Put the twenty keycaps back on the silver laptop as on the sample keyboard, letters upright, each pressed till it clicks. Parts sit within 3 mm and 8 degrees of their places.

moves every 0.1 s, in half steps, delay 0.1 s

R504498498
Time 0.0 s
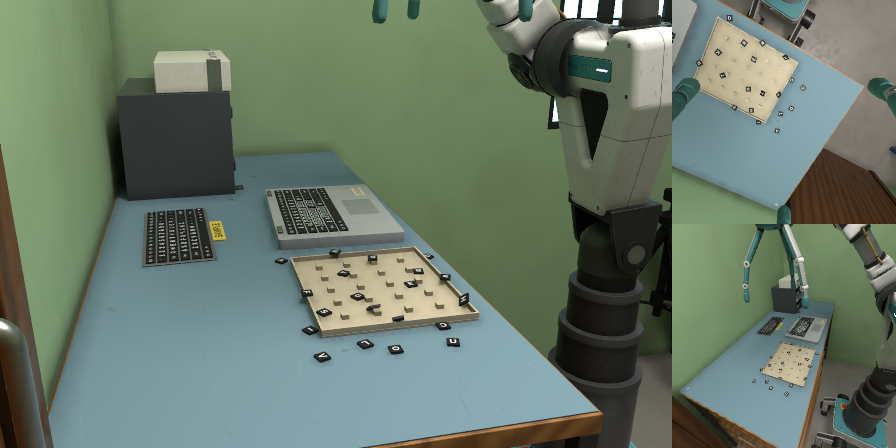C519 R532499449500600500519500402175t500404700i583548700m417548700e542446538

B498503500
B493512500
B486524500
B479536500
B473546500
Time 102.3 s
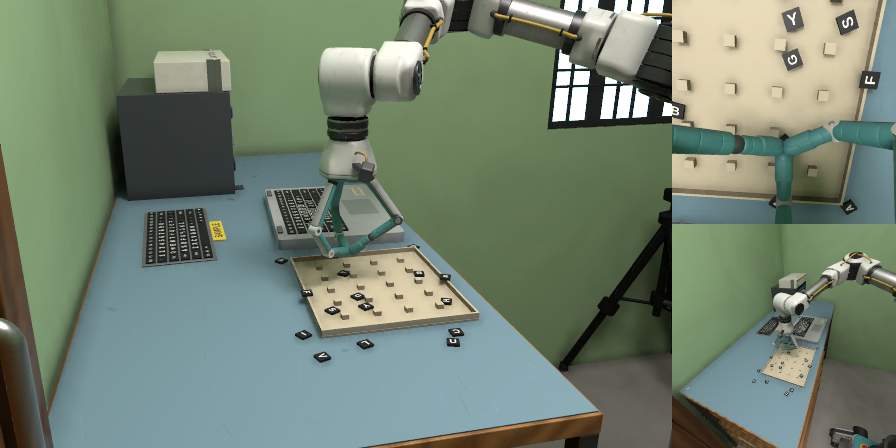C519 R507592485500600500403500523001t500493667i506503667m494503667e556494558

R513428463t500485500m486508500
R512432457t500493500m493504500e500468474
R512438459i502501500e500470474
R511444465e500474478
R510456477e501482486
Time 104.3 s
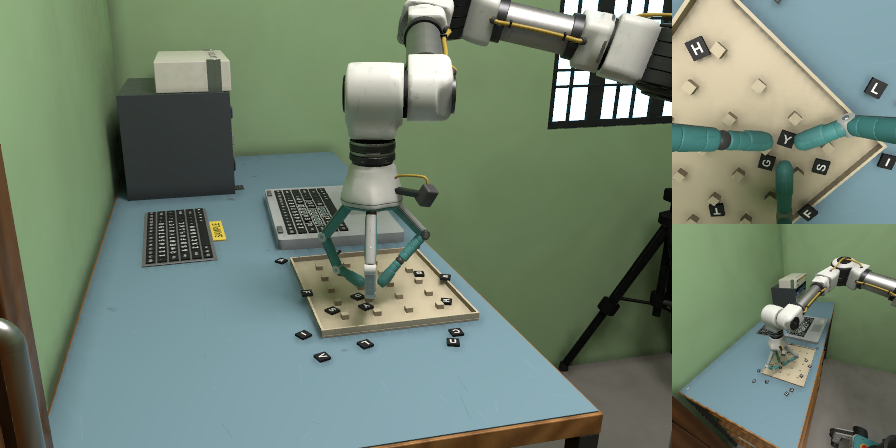C519 R515597458500600500410500456021t500483666i514508666m486509667e549498540

R502498500500500500500m498501501
R502498500t500500501
R500500500
R496512504500496500500
R491526507500492500500
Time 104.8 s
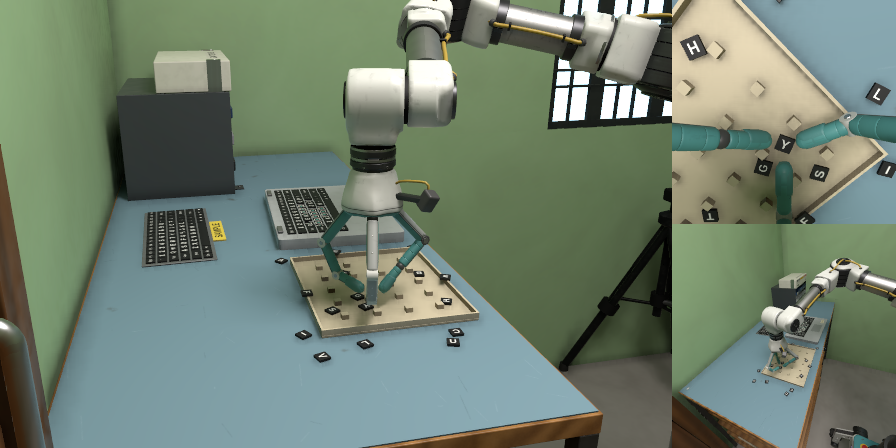C519 R515598458500600500411500455024t500482668i516509667m484509667e548498540

R491532509
R496526504
R500514500
hold
hold
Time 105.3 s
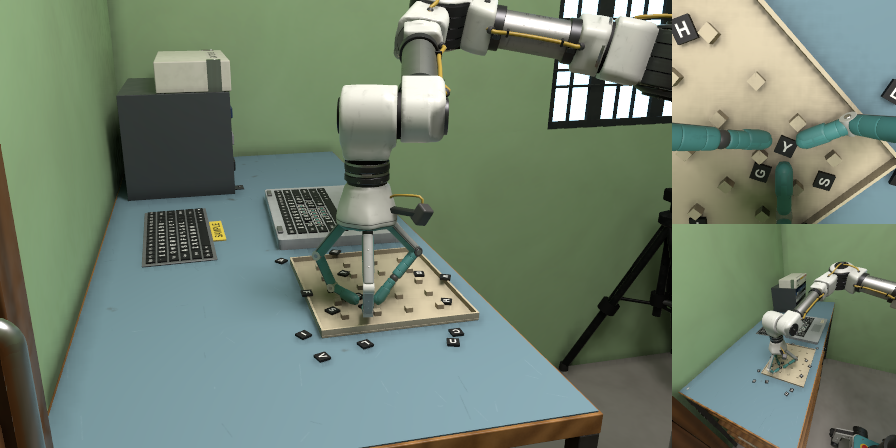C519 R513603459500600500413500452024t500482668i516509667m484509667e548502540

Rt500503499i498499500m502499500
Rt500505499i496498500m504498500
Rt500505500m504498500
Rt500504500i496498500m504498500
Rt500504500i500500501m500500501
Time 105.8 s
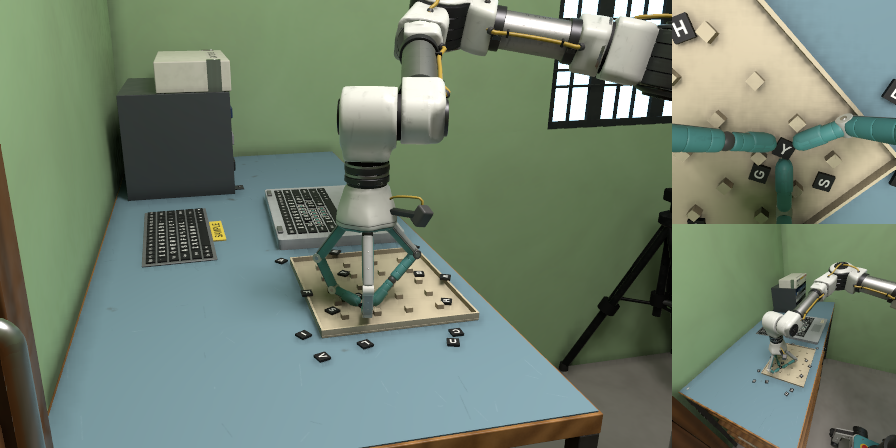C519 R513604459500600500413500452017t500486667i513508667m487508667e548502540

Rt500501499i498499499m502499499
Rt500503498i495497497m505497497
Rm506496496
Rt500502499
Rm506497497
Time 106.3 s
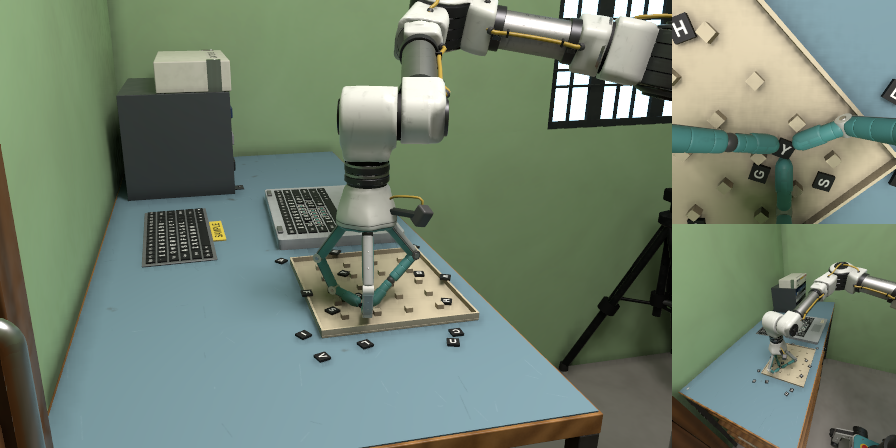C519 R513603459500600500413500452015t500489667i513507668m487507668e548502540

hold
hold
R504486500e502488498
R502474504500502500500e505484506
R494460527500516500500e510480523
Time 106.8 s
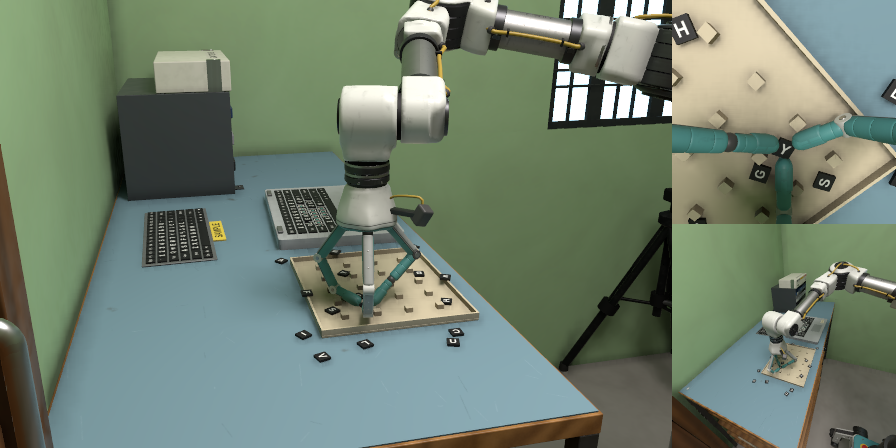C519 R513603459500600500412500452015t500488667i513507668m487507668e548502540

R487456559500532500500e519480550
R475458597500554500500i494498497
R470462625500566500500
R467476640502576500500
R465486642502578500500e545498590
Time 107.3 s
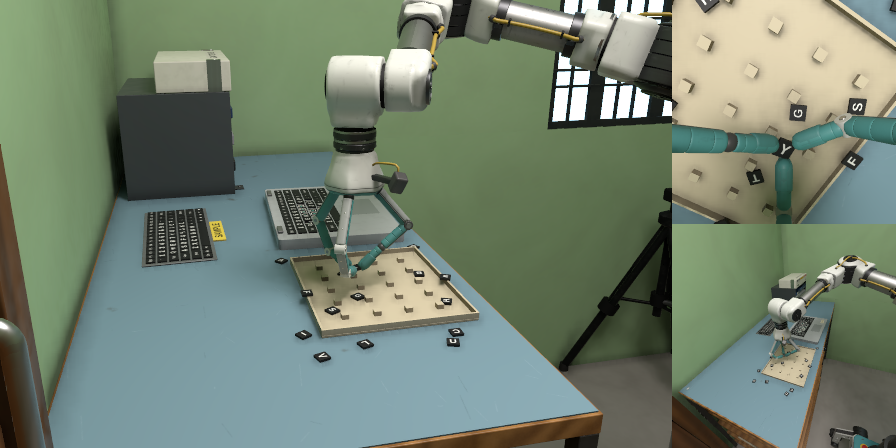C519 R508595476500600499402500482015t500488667i513507668m487507668e552497551

R465496642502578500500e544500582
R465496642502578500500e543504576
R465496642502578500500e545510574
R467498642502578500500e542514566
R465498642500578500500e542518562
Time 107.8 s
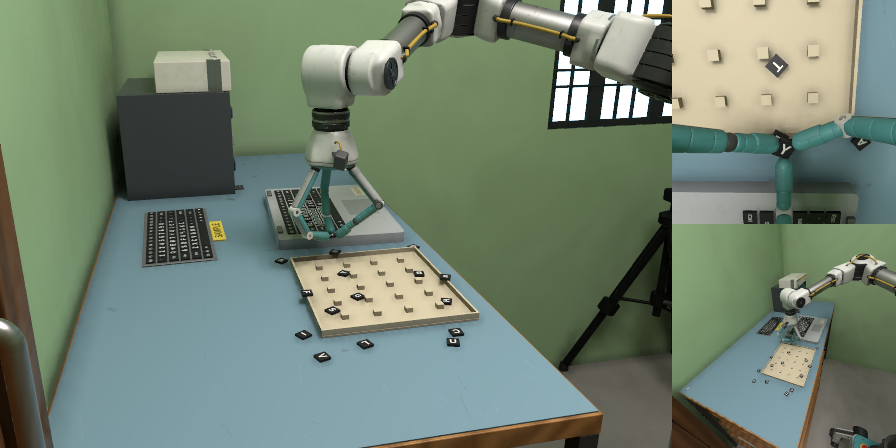C519 R500594508500600500408501539015t500488667i513507668m487507668e562497570

R465498642500578502500e539514555
R465496644502578502500
R465496642502578502500
R467498642502578500500
R467500638502574500500t500501500i493498496m506498496
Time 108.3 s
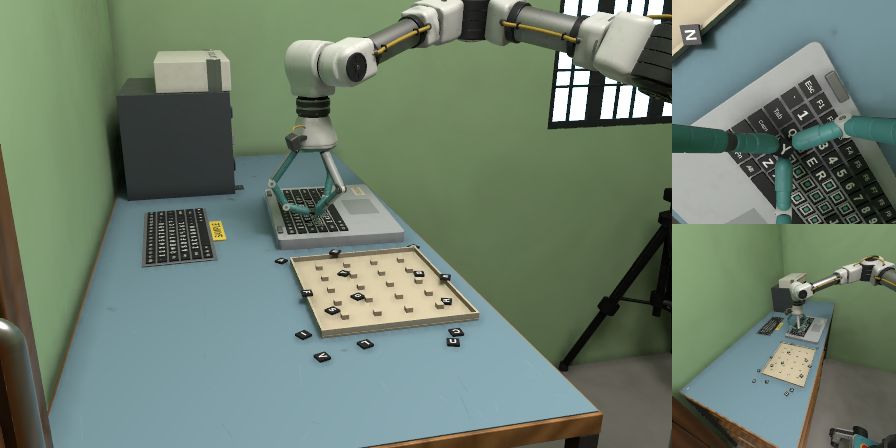C519 R492594539500600499446500584015t500488667i513507668m487507668e571500582

R473506615502562500500
R482514586502546500500
R490514547502526502500
R496508518502512502500
R500498502
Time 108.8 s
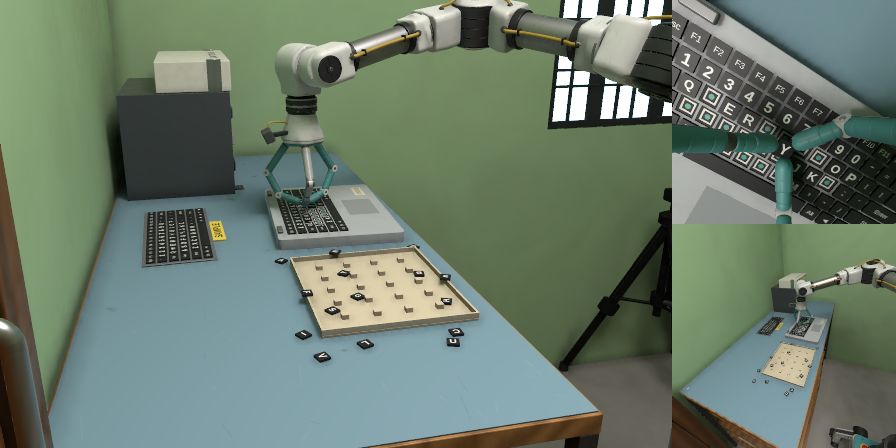C519 R487597559500600500480500598015t500488667i513507667m487507667e574504586

hold
R504496498
hold
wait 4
R502502496
R499508492498500500500
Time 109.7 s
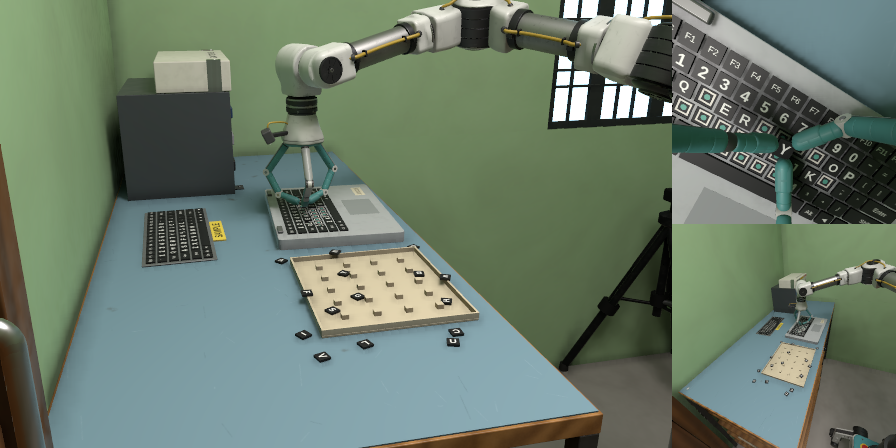C519 R487596560500600500481500598015t500488667i513507667m487507667e574504586

R499512492
R501510494i495499498m505499498
Rt500501500i498500499m502500499
R504500498t500499500i501500500m499500500
Rt500498500i501500500m499500500
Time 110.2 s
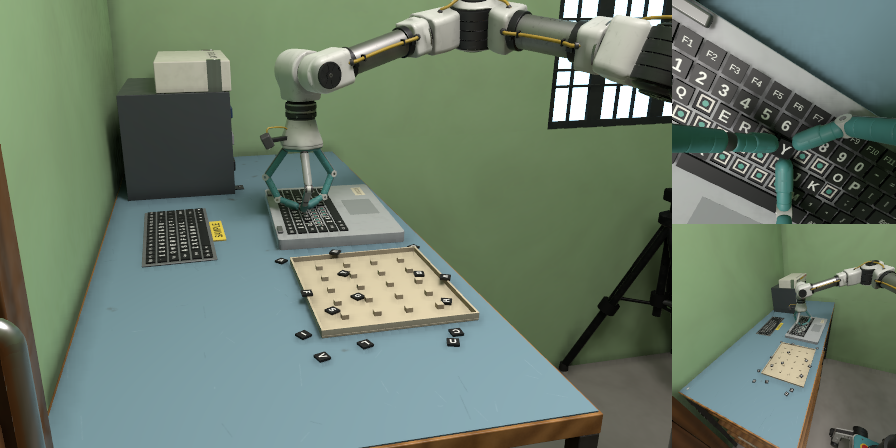C519 R486599559500600499481501598015t500488667i513508668m487508667e573505586

Rt500497500i502501500m498501500
Rt500497500
hold
Rt500499500
Rt500499500
R504490500
R506484501
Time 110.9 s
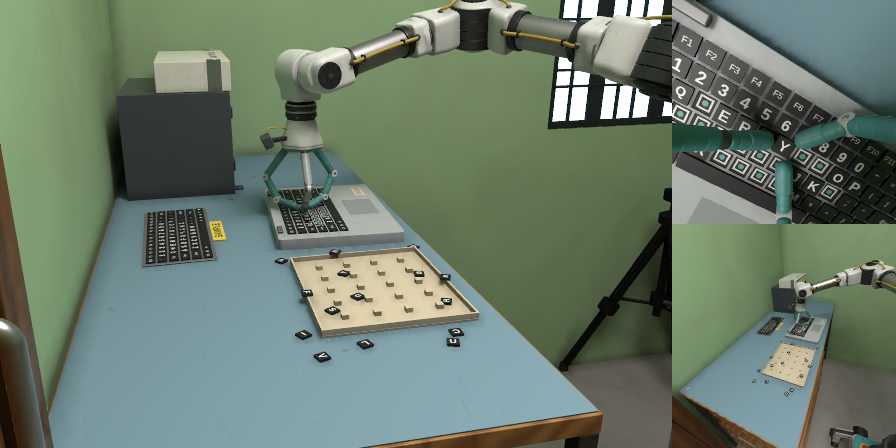C519 R486599559500600499481501598021t500483667i515509668m485509668e573505586

R506484501
hold
R504494498
hold
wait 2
R500498498502500498500t500503500i497499500m502499500
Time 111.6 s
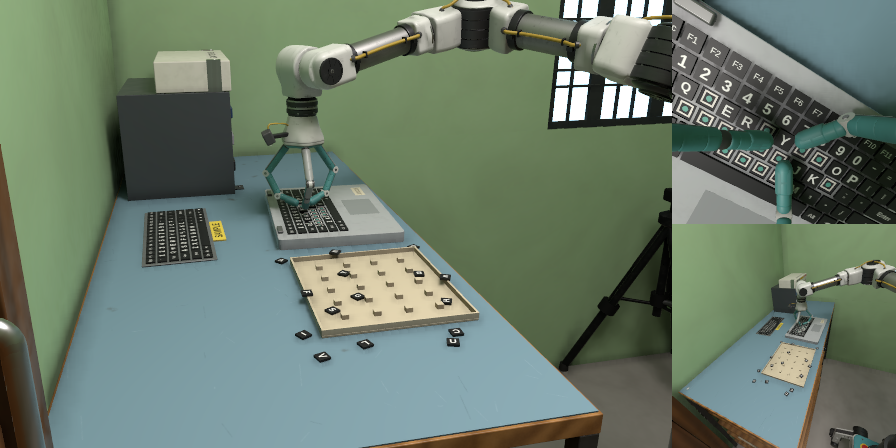C519 R487597559500600499481501598022t500483667i515509668m485509668e574505587

R500500496t500505500i496498500m504497500
Rt500505500i496497500m504497500
R502502496t500505500i496497500m504498500
R502502498t500505500i496497500m505498500
R502504498t500505500i495498500m504498500
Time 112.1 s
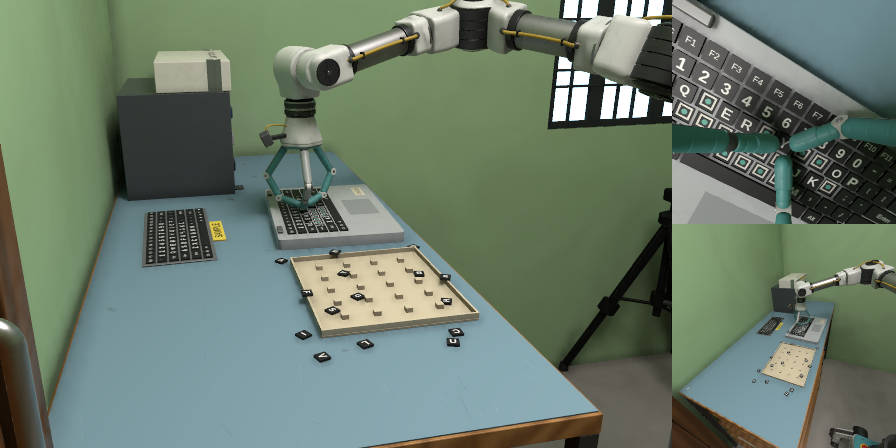C519 R487598559501600500481500598010t500489667i510506668m490506667e573505585

R502504498t500505500i495498500m504497500
R504504498t500505500i496498500m504497500
R504502498t500501500i500499500m501499500
Rt500503498i496497497m504498497
R504502502t500504497i494496496m506497496
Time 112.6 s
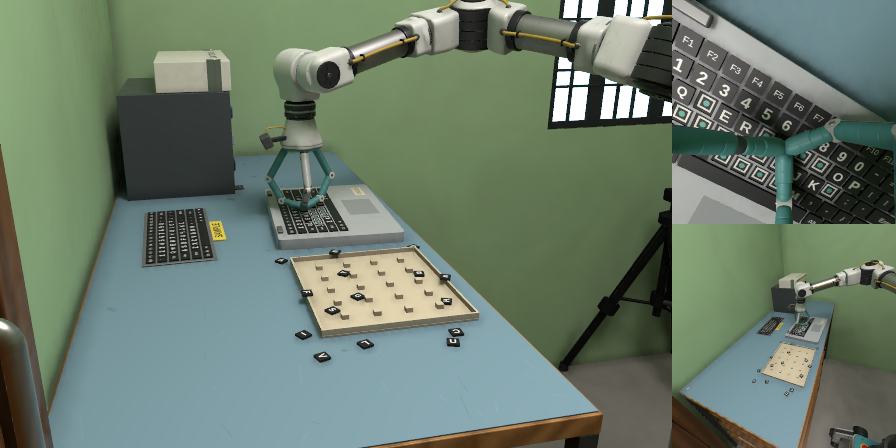C519 R487599559501600500481500598000t500496668i506504668m494504668e573505585

hold
R506500503
R506502501
R506506501
R506512501
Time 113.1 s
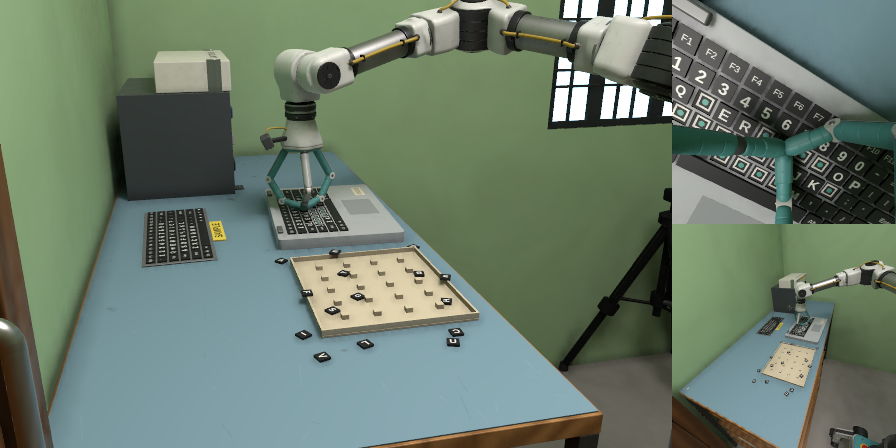C519 R487599559501600500481500598000t500496667i505503667m494503667e573505586

R506518501
R506522501
hold
hold
hold
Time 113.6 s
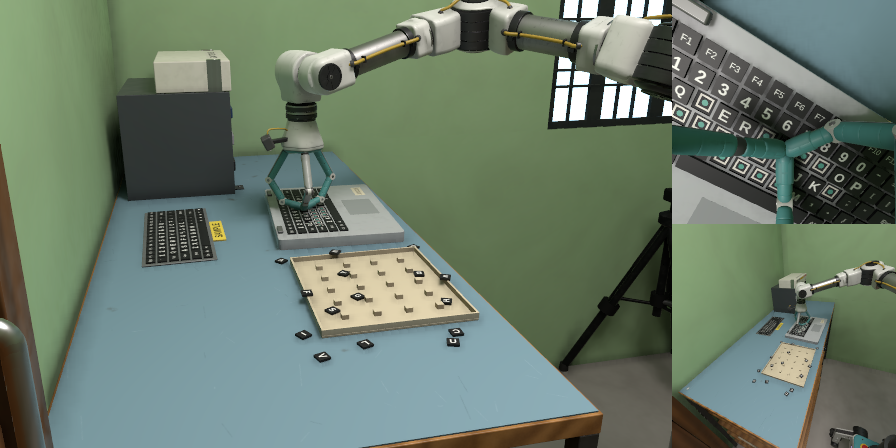C519 R487599559500600500481500598000t500496665i505504666m495504666e573506586

R508526503500506498500
R508530503500512498500
hold
hold
R508528503500502498500
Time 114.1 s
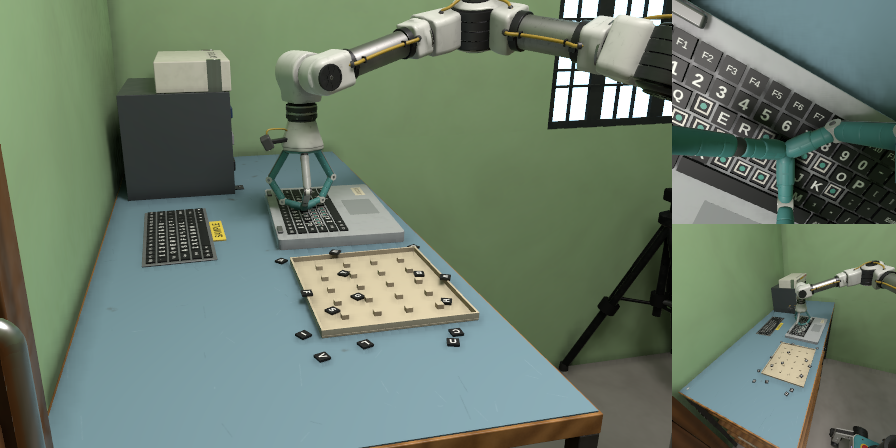C519 R487600559500600500485500599000t500497664i505504665m495504665e573506585

hold
hold
R506512503
R504496502
R504488502
R504484500t500503500m504496499
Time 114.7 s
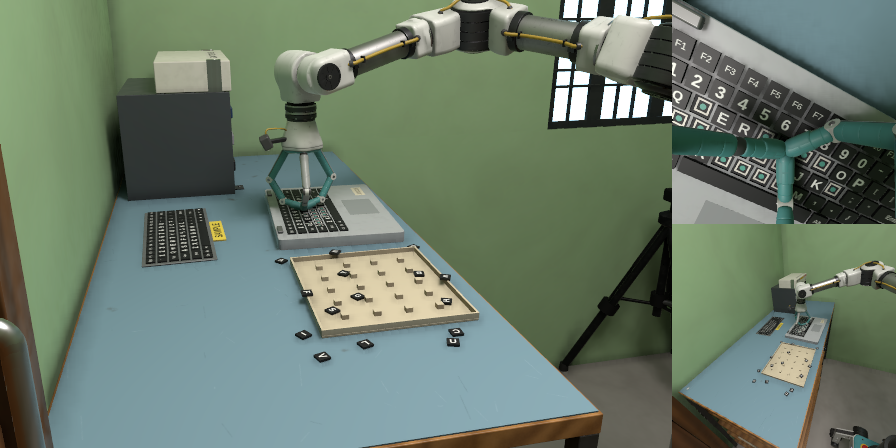C519 R487599559501600500486500599000t500496665i505503666m495504666e573506585

R506482499t500499500i498499499m501499499
R504482498t500493500i505502499m495502500
Rt500489501i509505500m491505501
Rt500490501i509505501m492505501
Ri505503501
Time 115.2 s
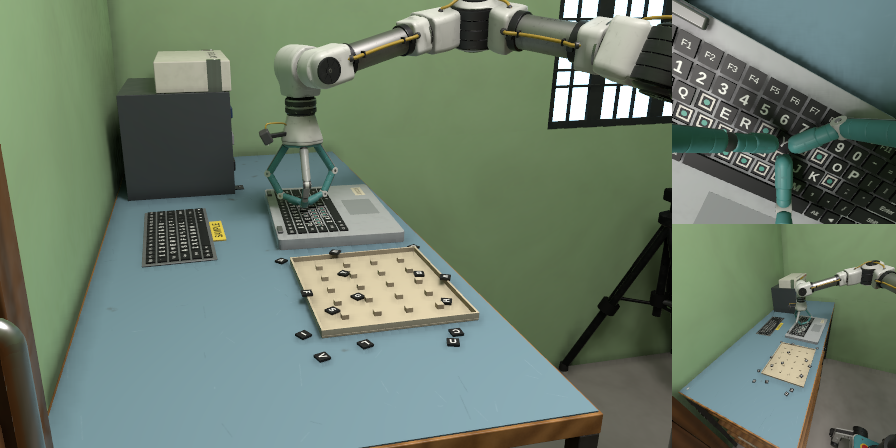C519 R487597559501600500486500599014t500486667i512507667m488507667e573505586

hold
hold
R504500498500500502500t500503500i497499500m503498500
R504504500t500505500i496497500m504497500
Rt500505500i496497500m504497500
R504504500t500505500i496497500m505497500
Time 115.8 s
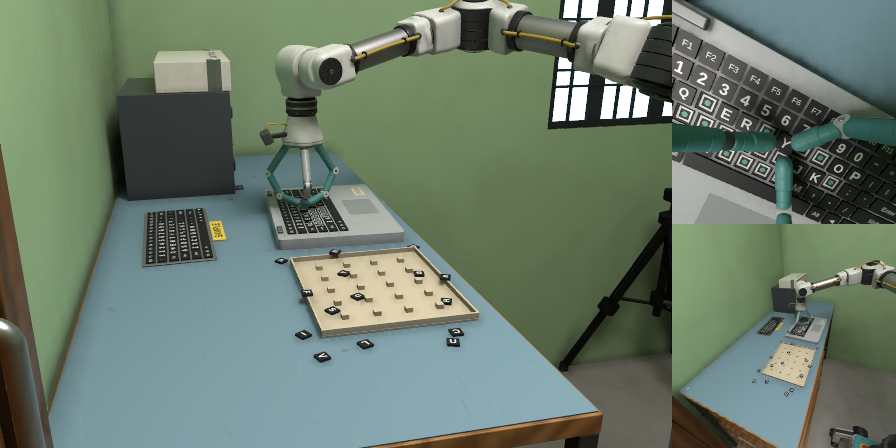C519 R487597559500600500486500599013t500487668i511506668m489506668e574505586

R502506500t500505500i495498500m505498500
R504510498t500505500i495498500m505498500
R504512500500494500500t500505500i495498500m505497500
R504510498500488500500t500502500i499499500m500499500
R504514500500484500500t500502499i496498498m503498498
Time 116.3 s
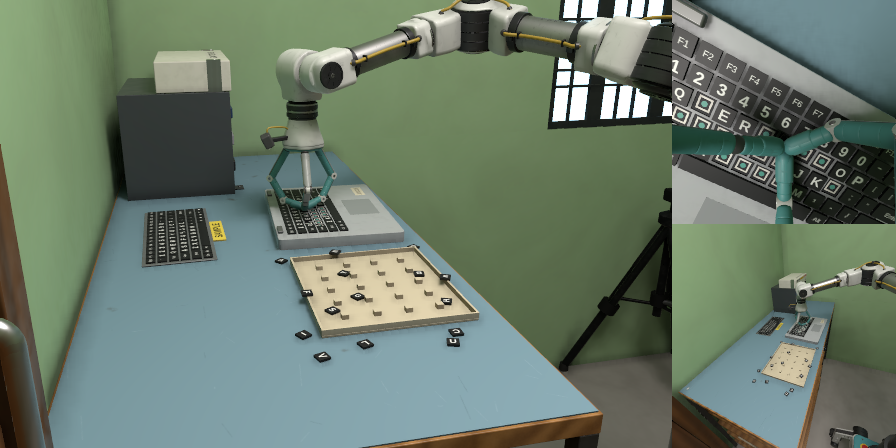C519 R487599559500600500485500599000t500494667i506504668m495503668e574506587

R504518502500484500500t500504497i494496496m506496496
R504520502500484500500t500504498
R506522501500484498500m506497498
R506522501500488498500
hold
